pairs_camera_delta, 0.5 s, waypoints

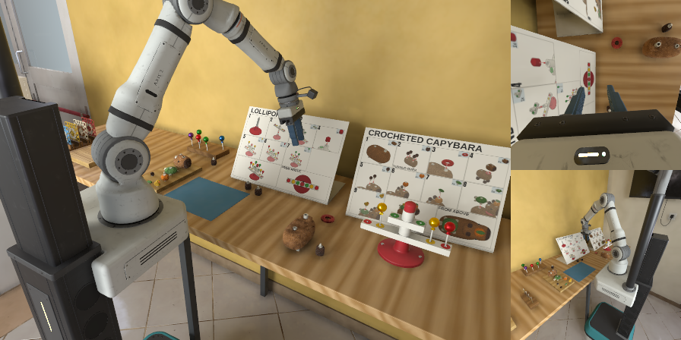R 144 -103 1161, 26 90 34, -45 42 -78, 42. Base. Camera 631, -1 -91 -43

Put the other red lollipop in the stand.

position x=-129 y=-72 z=+120 rotation rx=+3.3 ry=+9.3 rz=+9.6 | base forward=+0 left=+0 turn_left=+0.0
